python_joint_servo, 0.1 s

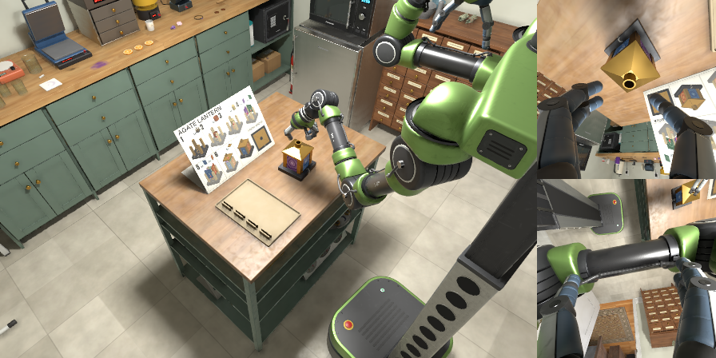R joints -4 77 128 -3 115 2, 275 -203 1552, 0 0 -100, 100 0 0, 126, tips 0 -75 146, 12 74 147, -12 74 147. L joints -25 25 92 -34 -92 -98, 649 14 1077, 26 -23 -94, 53 85 -6, 64, tips 0 41 146, 12 -40 147, -12 -40 146. Torso joints 756. Base. Camera -106 806 2025, 52 -42 -74, -66 -75 -3
right.servo_j([-0.072, 1.344, 2.242, -0.051, 2.000, 0.034])
right.gripper.move(0.126)
right.move_thumb(0.000, -0.075, 0.146)
right.move_index(0.012, 0.074, 0.147)
right.move_middle(-0.012, 0.074, 0.147)
left.servo_j([-0.429, 0.435, 1.598, -0.593, -1.600, -1.714])
left.gripper.move(0.064)
left.move_thumb(0.000, 0.041, 0.146)
left.move_index(0.012, -0.040, 0.147)
left.move_middle(-0.012, -0.040, 0.146)
torso.move(0.756)
base.move(0.000, 0.000, 0.000)

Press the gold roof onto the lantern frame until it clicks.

right.servo_j([-0.072, 1.344, 2.242, -0.051, 2.001, 0.034])
left.servo_j([-0.442, 0.315, 1.844, -0.607, -1.666, -1.750])
left.gripper.move(0.065)
left.move_middle(-0.012, -0.041, 0.146)
